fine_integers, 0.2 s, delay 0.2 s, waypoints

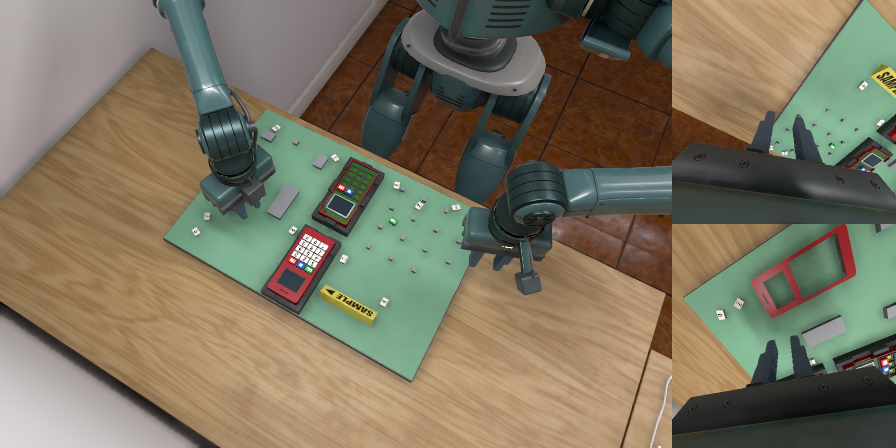R 507 -189 67, 0 0 -100, -97 25 1, 19. L 418 204 114, 0 0 -100, 34 -94 0, 27. Base. Camera 791 139 838, -39 -21 -90, -49 87 1
50708,-18923,6691,19214,-24839,-93,1932,41843,20355,11384,-30927,-5404,-27,2672,0,0,0

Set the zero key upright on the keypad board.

56827,-25197,5107,17631,-25983,-23,1932,41820,20313,11416,-30897,-5510,-10,2672,-49,-12,3
